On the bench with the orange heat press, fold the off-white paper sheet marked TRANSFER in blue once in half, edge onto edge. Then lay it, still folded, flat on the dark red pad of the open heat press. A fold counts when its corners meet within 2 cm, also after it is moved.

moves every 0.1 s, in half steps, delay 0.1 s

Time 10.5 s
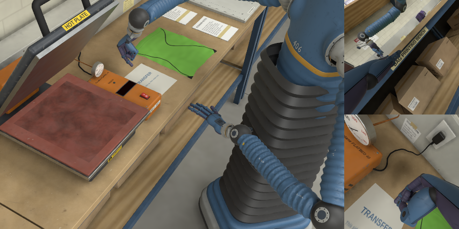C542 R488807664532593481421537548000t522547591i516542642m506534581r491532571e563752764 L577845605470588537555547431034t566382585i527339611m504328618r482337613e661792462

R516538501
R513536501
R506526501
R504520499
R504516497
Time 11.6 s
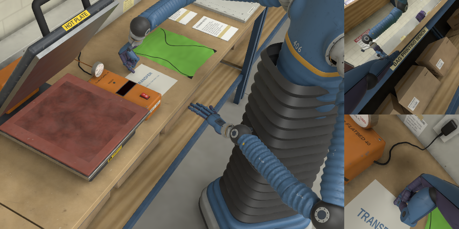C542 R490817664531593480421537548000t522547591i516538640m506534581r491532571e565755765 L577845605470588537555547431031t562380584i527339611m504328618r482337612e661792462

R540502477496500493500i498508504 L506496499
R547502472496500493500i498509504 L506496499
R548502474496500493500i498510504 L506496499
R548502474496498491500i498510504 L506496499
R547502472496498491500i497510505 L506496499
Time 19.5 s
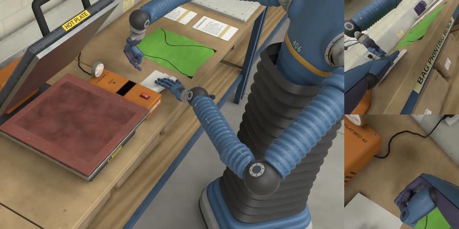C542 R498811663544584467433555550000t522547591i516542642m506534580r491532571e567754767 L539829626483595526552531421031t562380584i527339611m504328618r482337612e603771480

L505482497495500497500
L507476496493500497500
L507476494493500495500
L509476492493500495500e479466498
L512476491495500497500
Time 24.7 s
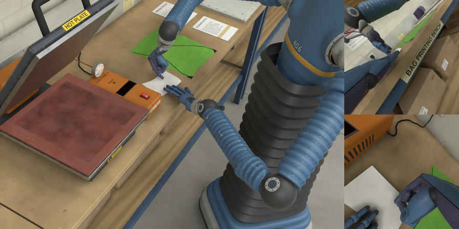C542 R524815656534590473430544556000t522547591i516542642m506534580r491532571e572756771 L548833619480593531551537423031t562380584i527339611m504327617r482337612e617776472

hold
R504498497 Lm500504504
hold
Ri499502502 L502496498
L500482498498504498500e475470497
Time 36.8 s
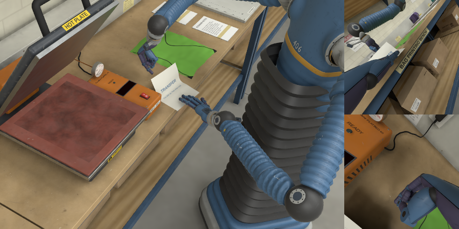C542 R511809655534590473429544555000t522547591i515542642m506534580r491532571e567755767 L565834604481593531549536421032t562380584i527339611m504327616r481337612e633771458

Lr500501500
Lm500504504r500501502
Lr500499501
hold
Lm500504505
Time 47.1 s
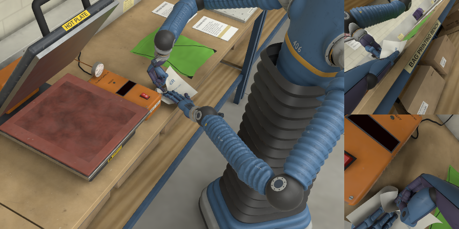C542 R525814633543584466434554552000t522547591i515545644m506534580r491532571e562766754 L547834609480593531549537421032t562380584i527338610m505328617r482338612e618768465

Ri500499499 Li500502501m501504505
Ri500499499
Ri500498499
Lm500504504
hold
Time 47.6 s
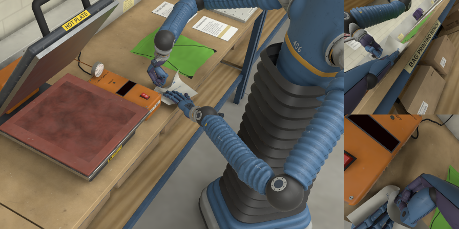C542 R525814633543584466434554552000t522547591i515542642m506534580r491532571e562766754 L547834609480593531549537421031t562380584i527340611m505328618r482338612e618768465

hold
hold
R504490497
R504482497
R505480497 Lm500505505
R507482494
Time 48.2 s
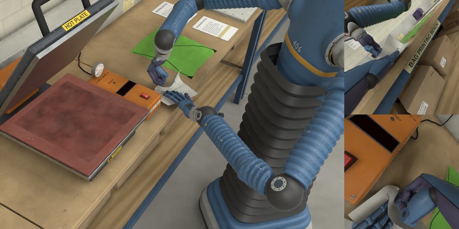C542 R525812633543584466434554552000t522547591i515542642m506534580r491532571e561765754 L547834610480593531549537421031t562380584i527340611m505327617r482338612e618768465

R505486495
hold
R502496500
hold
R500496502 Lm500505506
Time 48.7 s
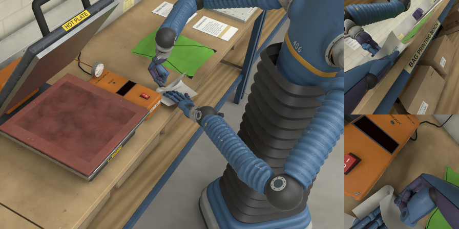C542 R526810632543584466434554552000t522547591i515542642m506534580r491532571e561765753 L547834610480593531549537421031t562380584i527340611m504328617r482338612e618767465

R492486510
R482478522
R473478538
R466484550
R462488555 Lm499505505
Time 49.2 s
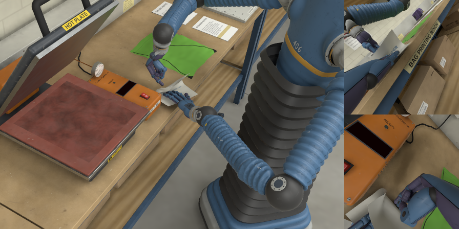C542 R521807639543584466434554552000t522547591i515542642m506534580r491532571e562761759 L547834610480593531549537421031t562380584i527340611m504328617r482338612e618767465

R466488550
R478490531
R494494509
hold
hold
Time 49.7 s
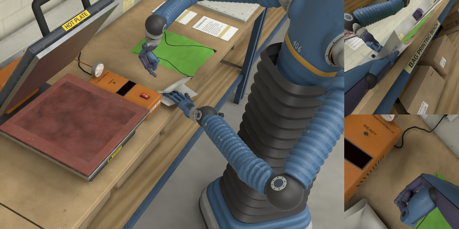C542 R515806647543584466434555552000t522547591i515542642m506534580r491532571e564757763 L547834610480593531549537421031t562380584i527340611m504328617r482338612e618767465

Lm500505506
hold
R502496500 L502494500
L502488500
L504486497
L507488492
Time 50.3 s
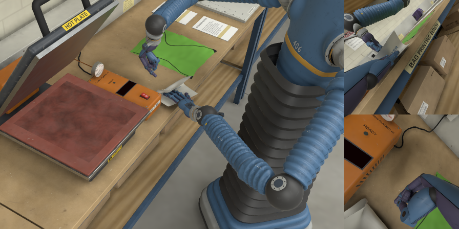C542 R515806647543584466434554552000t522547591i515542642m506534580r491532571e564757763 L547833610480593531549537421030t562380584i527340611m504330620r482338612e617767465

L520492477m501501501
L535494464m501499499
L546494456m500496496
L546496458m500496496
L534500468m500497497
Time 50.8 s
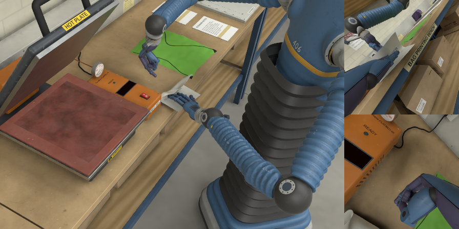C542 R515806647543584466434554552000t522547591i515542642m506534580r491532571e564757763 L553831603481593530549536421030t562380584i527340611m505331621r482338612e624764459

L519506482
L509510492m500500499
L504510497m500500499
Lm500500499
L502500500
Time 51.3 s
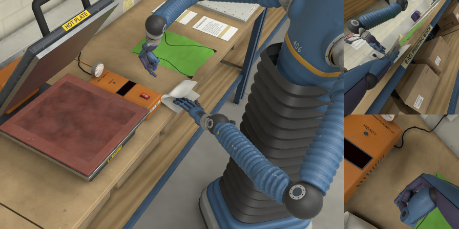C542 R515806647543584466434554552000t522547591i515542642m506534580r491532571e564757763 L558833598481593531549536421031t562380584i527340611m504327616r482338612e629764456

hold
Lm499501502
hold
hold
Lm500502502
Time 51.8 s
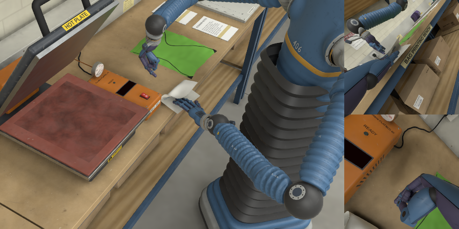C542 R515806647543584466434554552000t522547591i515542642m506534580r491532571e564757763 L558834598481593531549536421032t562380584i527340611m504326616r482338612e629764456

Lm500503503
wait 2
R506500499 L497498505
R510504498 L488500513m500503503
R510508498 L482500520
R510508498 L478500523
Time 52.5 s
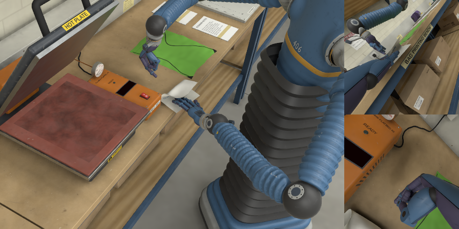C542 R516807647543584466434554552000t522547591i515542642m506534580r491532571e565758763 L556834600481593531549537421031t562380584i527340611m504327616r482338612e627765458

R512506498 L482498522m500503504
R512506498 L485498517
R512506498 L492494510
R512506498 L498488502m500504504e482486504
R512506498 L502486500
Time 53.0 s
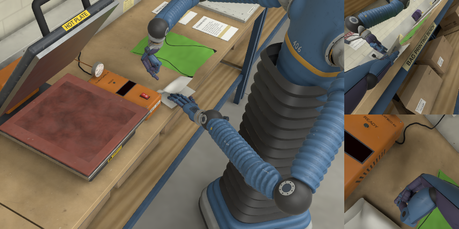C542 R518809647543584466434554552000t522547591i515542642m506534580r491532571e566759764 L552833605481593531549537421031t562380584i527340611m504328618r482338612e622766461

R512508498 L504488499m500502502
R512508498 L516492507m500498498
R511506496 L532494514
R511506496 L539496518m500498498
R512506498 L538500517m500499499
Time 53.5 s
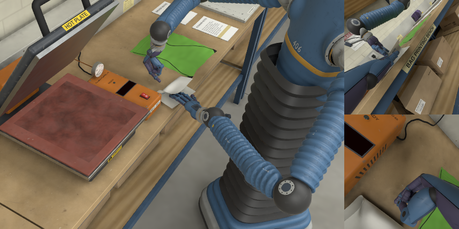C542 R520812646543584466434554552000t522547591i515542642m506534580r491532571e567760764 L555832606481593530549536420030t562380584i527340611m504329619r482338612e623767461

R512508498 L527506513m500499499
R512508498 L513512505
L502510502
hold
Lm500502502
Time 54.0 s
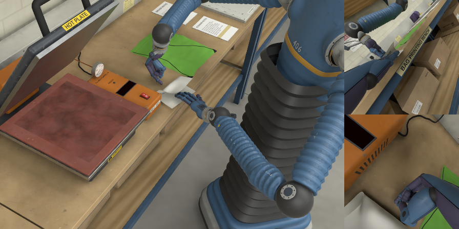C542 R522815646543584466434554552000t522547591i515542642m506534580r491532571e567760764 L560834609481593531549536421032t562380584i527340610m504326616r482337611e626772462

Lr499500501
Lm500503503
R511498492
R519500482 Li499500501m500503504
R523500475 Lm500503504
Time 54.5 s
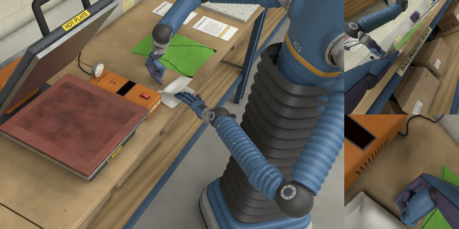C542 R524815645543584466434554552000t522547591i515542642m506534580r491532571e567761763 L560834609481593531549536421032t562380584i527340610m504326616r481337612e626772462

R521498475
R519496482 Lm500504504
R514494487
R511492492 Lm500504505
R511490494 Lm500504505
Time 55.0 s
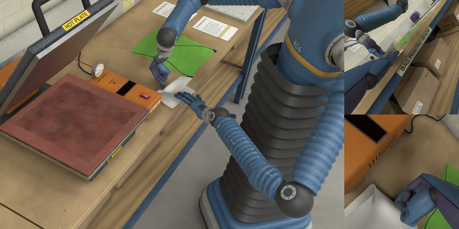C542 R528815640543584466434554552000t522547591i515542642m506534580r491532571e566763761 L560834609481593531549537421032t562380584i527339611m504327616r481337612e627772462

R511488494
R509488494
R509490494 Lm499504505
R509490492
R511490492 Lm498505505
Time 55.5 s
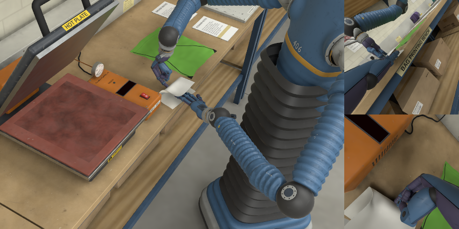C542 R529813639543584466434554552000t522547591i515542642m506534580r491532571e565763760 L560834609480593531548537421032t562380584i527339611m505327617r481337612e627772462

R511490492
hold
hold
R502496500
hold
hold
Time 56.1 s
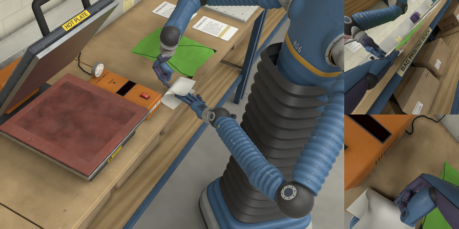C542 R531811638543584466434554552000t522547591i515541642m506534580r491532571e565763760 L560834609480593531548537421031t562380584i527339611m505328617r481337612e627772462

R496502503i500501501
R491506508
R488510513
R489510517 Lm498505505
R497508527i500499499
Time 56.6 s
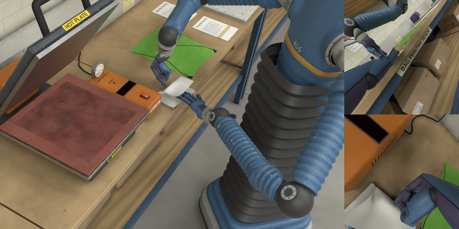C542 R528813640543584466434555552000t522547591i515543643m506534580r491532571e566763761 L560834609480593531548537421031t562380584i527339611m504328617r481337612e627772462

R510504537
R522502536
R528500529
R523498514
R514496499
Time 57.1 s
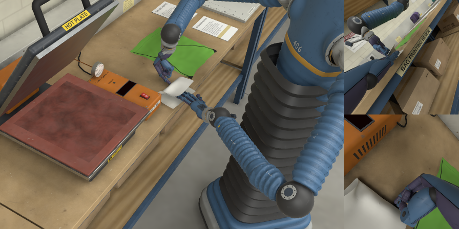C542 R532815649543584466434554552000t522547591i516542642m506534580r491532571e572759769 L560834609480593531548537421031t562380584i527339611m504328617r481337612e627772462

R511492492
R511490492 L502500498
R509488494 Lm499505506
R507488494
R507490494
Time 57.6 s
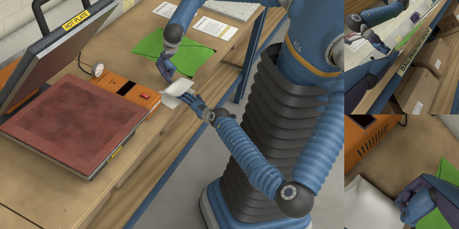C542 R534813647543584466434554552000t522547591i515542642m506534580r491532571e571759768 L560834609480593531548537421031t562380584i527339611m504328617r481337612e627772462

R509490494
R511490494
R511490492 Lm500504505
R511492492
R511492492
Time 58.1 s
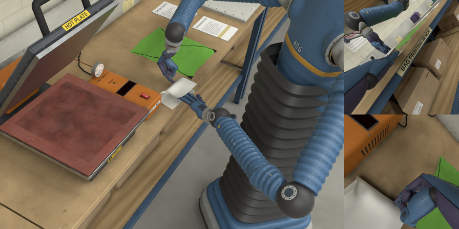C542 R536811646543584466434554552000t522547591i516541642m506534580r491532571e571759768 L560834609480593532548537421031t562380584i527339611m504328618r481337612e627772462

R511494492i500501501
R511494492
Lm500505505
hold
hold
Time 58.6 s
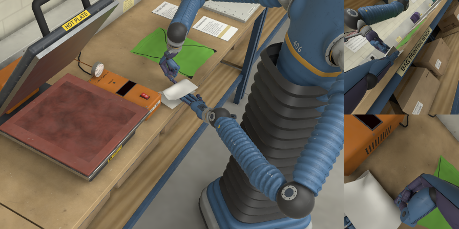C542 R538811645543584466434554552000t522547591i516541642m506534580r491532571e570760767 L560834609480593532548537421031t562380584i527339611m504328618r481337612e627772462

hold
Ri499502500
hold
hold
Lm500505505
hold
Lm501505505
hold
Ri499501501
hold
hold
hold
Lm500505506
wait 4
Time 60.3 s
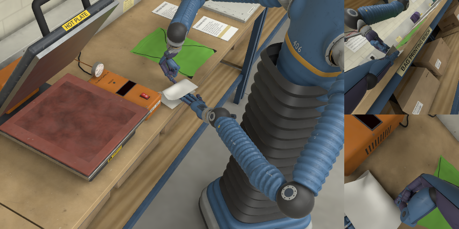C542 R537811645543584466434554552000t522547591i515542642m506534580r491532571e570759767 L560834609480593532549537421031t562380584i527339611m504328617r481337612e627772462

hold
hold
Ri499502501
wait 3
R495502505
R488508511
R482512512i499502500
R482512510
R478510505i500500499
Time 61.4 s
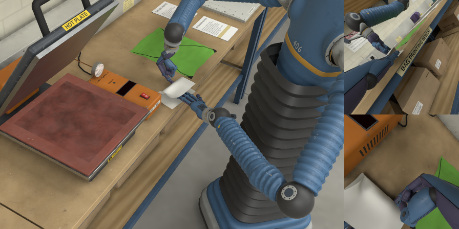C542 R534813647543584466434555552000t522547591i515543642m506534580r491532571e571759768 L560834609480593532549537421031t562380584i527339611m504328618r481337612e627772462

R477508497i500499500
R485504487
R494500483
R503496485
R508492490
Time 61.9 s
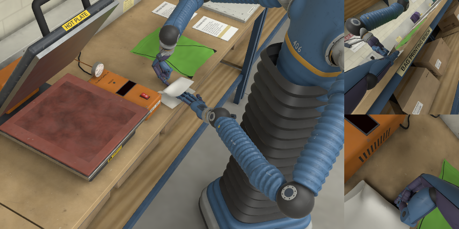C542 R530815645543584466434555552000t522547591i515542643m506534580r491532571e569761765 L560834609480593532549537421031t562380584i527339611m504328617r481337612e627772462

R511490492
R509488492
R509488492
R509488494
R509488494
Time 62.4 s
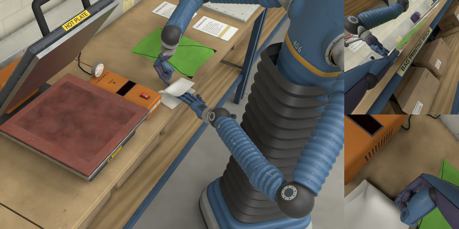C542 R532813643543584466434554552000t522547591i515542643m506534580r491532571e568761765 L560834609480593532549537421031t562380584i527339611m504328618r481337612e627772462

R511488492
R512490491
R512492491
R511494492
R511494492
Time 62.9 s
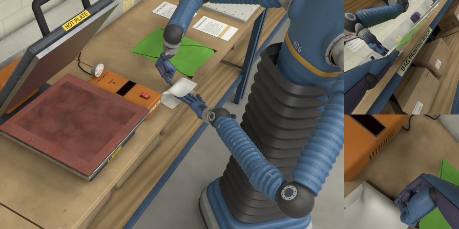C542 R534811642543584466434554552000t522547591i516541642m506534580r491532571e568761764 L560834609480593532549537421031t562380584i527339611m504328618r481337612e627773462

R511494492i500501500
R511496492
R509496494 Lm500505505
R509496494
hold
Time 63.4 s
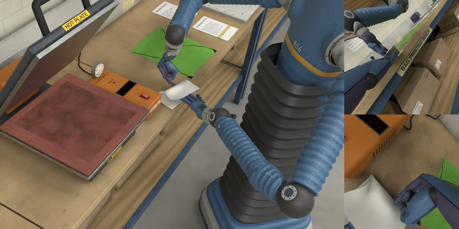C542 R536811640543584466434554552000t522547591i516542642m506534580r491532571e567762763 L560834609480593532549537421031t562380584i527339611m504328617r481337612e627772462

hold
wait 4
R498496500 Lm500505506
R495498503
R491498506
R491498508
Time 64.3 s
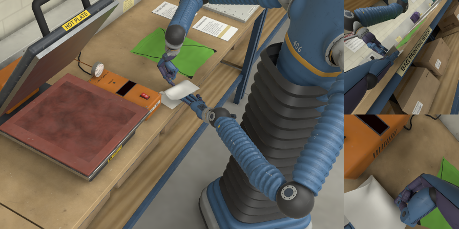C542 R536811640543584466434554552000t522547591i516542642m506534580r491532571e567762763 L560834609480593531549537421031t562380584i527339611m504328617r481337612e627772462

R491498508
R491500506
R491500506
R493498506
R493498506
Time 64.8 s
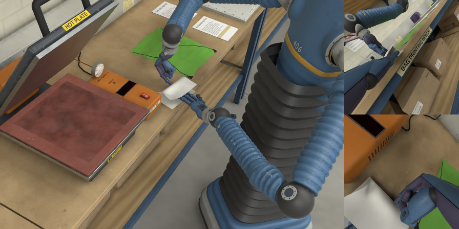C542 R532812643543584466434554552000t522547591i516542642m506534580r491532571e568761764 L560834609480593532549537421031t562380584i527339611m504328618r481337612e627773462

R493498506498498502500
R493498504497486507500
R492496502494472511500
R492494500491466514500
R494494499491466514500 Lm500505505
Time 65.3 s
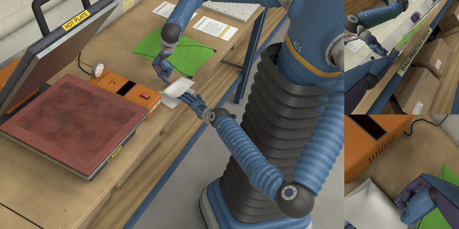C542 R530812644543585469425552541000t522547591i516542642m506534580r491532571e569758767 L560834609480593532549537421031t562380584i527339611m504328618r481337612e627773462

R494494499491466516500
R494494499491464516500
R494494501491464514500
R494494501491466514500
R494494499491466514500
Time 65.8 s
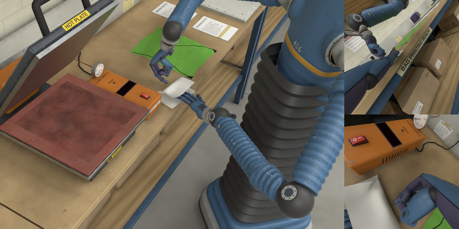C542 R527811645540588476411544513000t522547591i516542642m506534580r491532571e572756771 L560834609480593532549537421031t562380584i527339611m504328617r481337612e627772462

R494494501491466516500
R494496501491466516500
R496496499491466514500
R496494499491464514500 Lm501505505
R494494501491464514500
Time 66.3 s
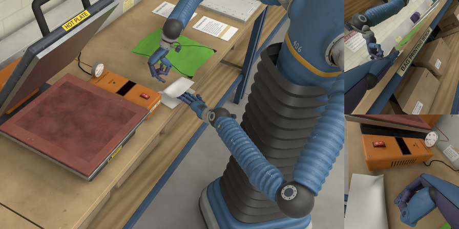C542 R525811645535592481407531480000t522547591i516542642m506534580r491532571e576752775 L560834609480593531549537421031t562380584i527339611m504328617r481337612e627772462

R494496501491466514500
R494496501491466514500
R494494501491466514500 Lm500505506
R496494501491466514500
R496494501491466514500
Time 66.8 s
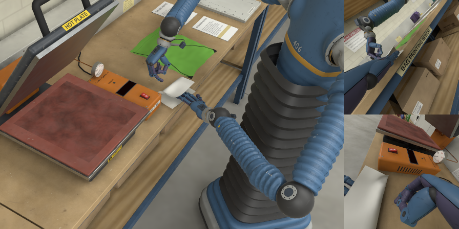C542 R523811646528594483416516449000t522547591i516542642m506534580r491532571e579749779 L560834609480593531549537421031t562380584i527339611m504328617r481337612e627772462

R494494501491466514500
R494494501491466514500
R494496501493468514500
R498496500496478509500
hold
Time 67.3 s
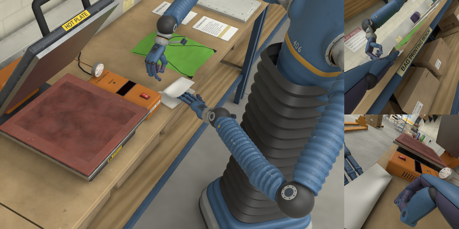C542 R520810647521596484435502424000t522547591i516542642m506534580r491532571e580746781 L560834609480593532549537421031t562380584i527339611m504328617r481337612e627772462

hold
hold
Rt500500502i499504501
Rt499496521i498520505
Rt496473546i496545505
Rt494444547i498556501
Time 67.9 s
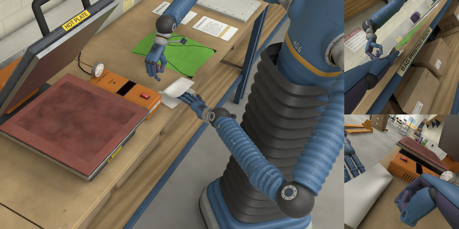C542 R520810647520597484438500422000t522546603i514553645m506534581r491532571e581746782 L560834609480593532549537421031t562380584i527339611m504328617r481337612e627772462

Rt494433527i499548496
Rt497454505i503527495
Rt499477496i502512497
Rt500492497i502504499
hold
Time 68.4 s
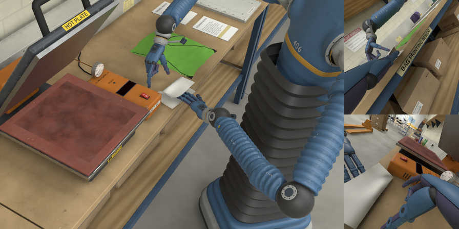C542 R520810647520597484438500422081t515476640i514610642m506534580r491532571e581746782 L560834609480593532549537421031t562380584i527339611m504328617r481337612e627772462

R504496497t500504502i501498500
R509500494t500509503i500494500
R514504489t500511502i500491500
R518506488498500500500t500510501i500490500
R518504488t500507502i500490500
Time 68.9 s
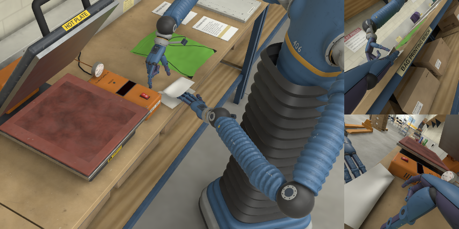C542 R522811645520597484438500422070t515484642i515603642m506534580r491532571e581747781 L560834609480593532549537421031t562380584i527339611m504328617r481337612e627772462

R518504488t500505502i500490500
R518504486t500502502i500496500
R518504486i500496500
R516504488500502502500t500504499i500500499
R516502490t500512503i500489500m500500498r500500498
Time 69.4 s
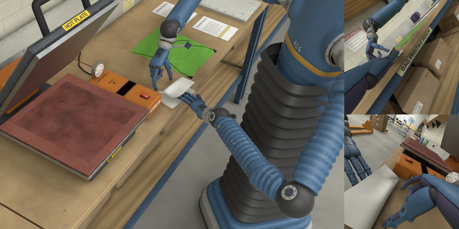C542 R526813642520597483437499422059t515489644i515593642m506534580r491532571e581749781 L560834609480593532549537421031t562380584i527339611m504328617r481337612e627772462

R514498491t500499499i500499500m500501500r500499500
R514496489t500501499i500497500m500500501r500500501
R512494489t500497497i500503500m500500501r500500501 Lm501506506
R511492492t500502498i500501500
R511488494t500501498
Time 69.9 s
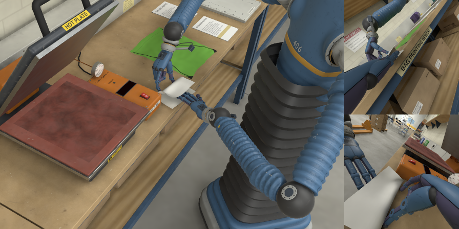C542 R529813640519597483437499422054t515492643i515589642m506534580r491531571e580750780 L560834609480593532549537421031t562380584i527339611m504328617r481337612e627772462

R511488494
R511488492t500502501i500495500
R511490492t500507502i500489499m500500496r500500496 Lm500505506
R512490491i500489499
R512492489i500495500m500500496r500500496
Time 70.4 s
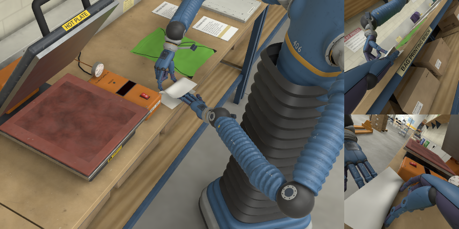C542 R531811638519597483437499422048t514495642i515582642m506534578r491532568e580750780 L560834609480593532549537421031t562380584i527339611m504328618r481337612e627772462

R512494489t501496499i500510501m500500503r500500503
R512494491t500494498
R509494494
R505496497
hold
